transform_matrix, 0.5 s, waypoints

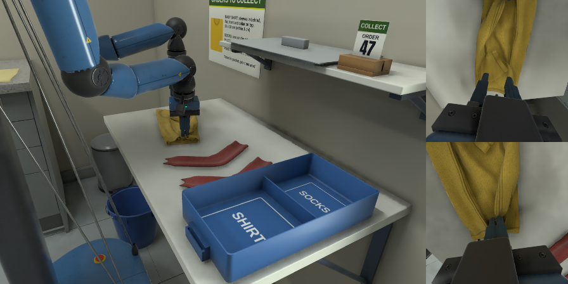R 421 -10 848, 5 13 -99, 95 -32 0, 4. L 467 155 937, 0 1 -100, -94 33 1, 36. Base. Camera 73 -860 1257, 43 79 -44, 88 -47 1
right matrix: 0.321 0.946 0.047 0.421 0.937 -0.324 0.133 -0.010 0.141 0.002 -0.990 0.848; gripper: 0.004
left matrix: -0.328 -0.945 -0.005 0.467 -0.945 0.328 0.010 0.155 -0.008 0.008 -1.000 0.937; gripper: 0.036
base: 0.000 0.000 0.000

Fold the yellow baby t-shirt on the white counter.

right matrix: 0.199 0.978 0.060 0.420 0.965 -0.206 0.161 -0.012 0.170 0.026 -0.985 0.852; gripper: 0.000
left matrix: -0.328 -0.945 0.011 0.467 -0.945 0.328 0.005 0.154 -0.009 -0.009 -1.000 0.937
